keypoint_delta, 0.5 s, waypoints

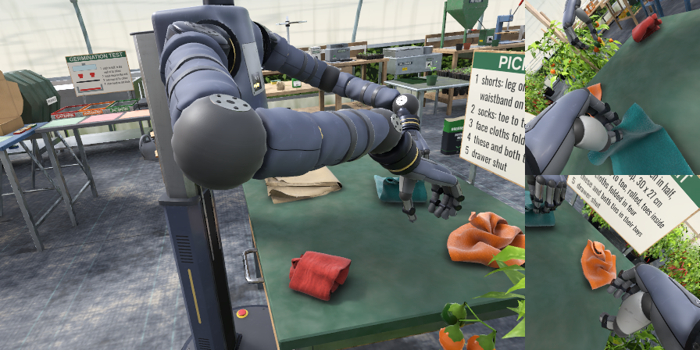R 282 348 592, 8 100 3, 95 -9 29, 33, tips 15 23 124, 21 71 125, 4 71 125, -13 72 122, -28 74 109. L 365 416 894, -2 99 -14, 18 15 97, 3, tips 15 -35 125, 22 -54 126, 4 -52 127, -13 -47 122, -28 -49 109. Base. Camera 1317, -3 38 92, 100 9 0

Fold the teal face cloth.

R500500500496501498504500501t500500500i500500500m500500500r500500500l500500500 L504493525495497481497496490t502478492i498512495m500508496r500500500l500500500 B500500500
